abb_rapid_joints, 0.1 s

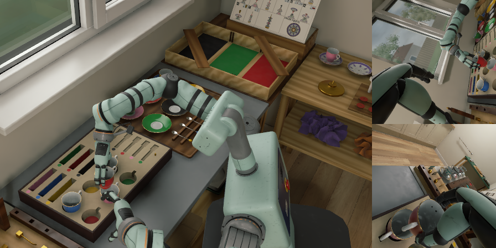R joints 122 51 -77 85 144 -74 -10, 577 11 151, -1 0 -100, 2 100 0, 53, tips 12 7 105, 20 73 106, 5 72 105. L joints 29 88 49 113 143 -81 -5, 471 311 329, 58 -26 -77, -31 81 -50, 81, tips 13 10 103, 18 -89 104, 3 -90 105. Torso joints 71. Camera 241 1026 1259, 7 -77 -64, -99 -15 7
T_ROB_R: MoveAbsJ [121.7,50.6,-76.6,84.9,143.8,-74.3,-9.8], vmax, fine, tool0;
T_ROB_R: g_MoveTo 53.0;
T_ROB_R: Set_thumb [12.3,6.6,104.8];
T_ROB_R: Set_index [19.7,72.7,105.7];
T_ROB_R: Set_middle [4.9,71.7,105.1];
T_ROB_L: MoveAbsJ [29.2,87.7,48.7,113.3,142.6,-81.0,-5.1], vmax, fine, tool0;
T_ROB_L: g_MoveTo 80.6;
T_ROB_L: Set_thumb [12.7,10.4,103.3];
T_ROB_L: Set_index [17.8,-89.1,104.2];
T_ROB_L: Set_middle [3.4,-89.6,105.2];
Set_torso [71.3];

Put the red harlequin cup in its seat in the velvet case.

T_ROB_R: MoveAbsJ [120.9,36.7,-72.2,68.0,147.9,-84.0,-18.7], vmax, fine, tool0;
T_ROB_R: g_MoveTo 38.1;
T_ROB_R: Set_thumb [13.6,20.0,103.9];
T_ROB_R: Set_index [19.0,64.4,105.6];
T_ROB_R: Set_middle [5.0,65.4,104.1];
T_ROB_L: MoveAbsJ [29.2,87.7,48.9,113.3,142.7,-81.1,-5.0], vmax, fine, tool0;
T_ROB_L: Set_thumb [12.7,10.3,103.3];
T_ROB_L: Set_index [17.8,-89.0,104.3];
T_ROB_L: Set_middle [3.4,-89.5,105.3];
